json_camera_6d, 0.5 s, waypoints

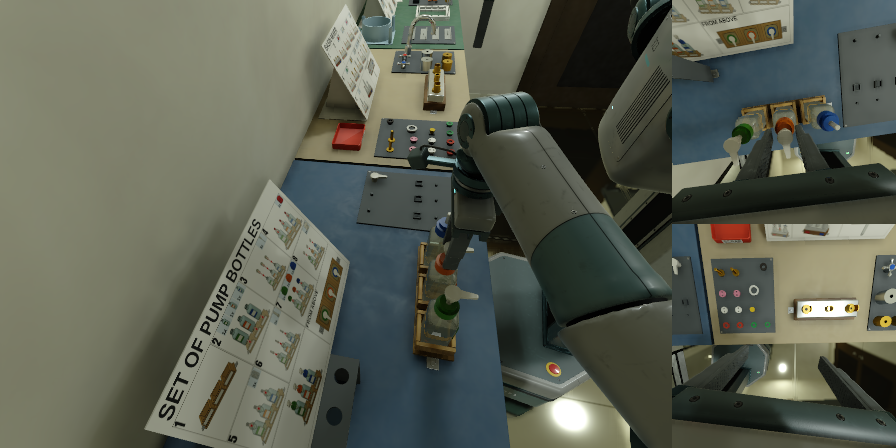R 437 -574 943, 7 64 77, 36 -73 58, 128. L 209 50 570, 7 64 76, 22 -76 62, 42. Base. Camera 662, -7 -64 -77
{"right": {"position": [0.437, -0.574, 0.943], "rotation": [-0.929, -0.237, 0.285, 0.364, -0.731, 0.577], "gripper": 0.128}, "left": {"position": [0.209, 0.050, 0.570], "rotation": [-0.973, -0.123, 0.194, 0.219, -0.756, 0.617], "gripper": 0.042}, "base": [0.000, 0.000, 0.000]}

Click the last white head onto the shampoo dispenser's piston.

{"right": {"position": [0.437, -0.574, 0.943], "rotation": [-0.929, -0.238, 0.284, 0.364, -0.730, 0.578], "gripper": 0.128}, "left": {"position": [0.208, 0.031, 0.552], "rotation": [-0.973, -0.124, 0.192, 0.218, -0.756, 0.617], "gripper": 0.042}, "base": [0.000, 0.000, 0.000]}
